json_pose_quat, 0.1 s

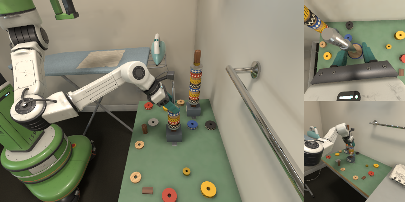R 920 -143 194, 60 11 -79, 18 -98 0, 47. Base. Camera 904 -669 640, -11 78 -62, 99 7 -9
{"arm": {"position": [0.920, -0.143, 0.194], "rotation": [0.029, -0.942, -0.087, -0.323], "gripper": 0.047}, "base": [0.000, 0.000, 0.000]}

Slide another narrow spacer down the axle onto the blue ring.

{"arm": {"position": [0.920, -0.143, 0.195], "rotation": [0.029, -0.942, -0.086, -0.322], "gripper": 0.057}}
